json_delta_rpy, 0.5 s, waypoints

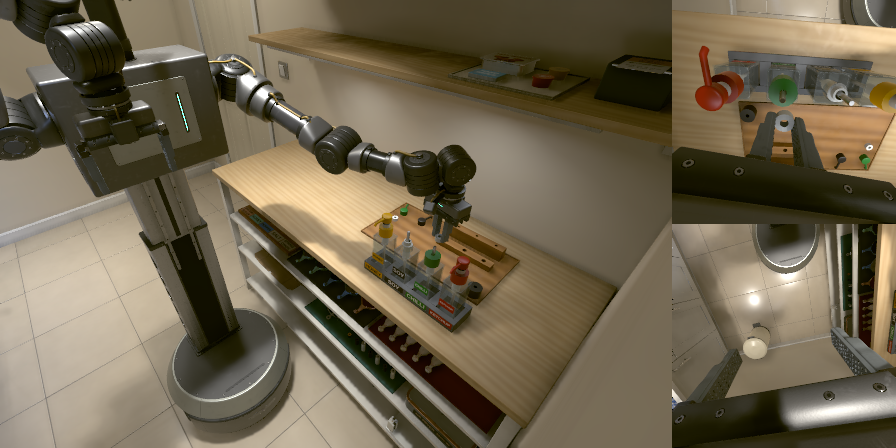R 374 -104 510, 0 0 -100, 0 100 0, 110. L 685 468 234, -1 2 -100, -99 17 2, 21. Base. Camera 1038 -196 819, -60 51 -61, 66 75 -2

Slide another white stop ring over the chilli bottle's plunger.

{"right": {"position": {"x": -0.7, "y": 0.8, "z": 0.3}}, "left": {"position": {"x": 1.8, "y": -20.4, "z": -0.3}, "rotation": {"roll": -1.2, "pitch": -1.1, "yaw": -3.2}, "grip": 0.14}, "base": {"forward": -0.1, "left": 0.0, "turn_left": 0.0}}
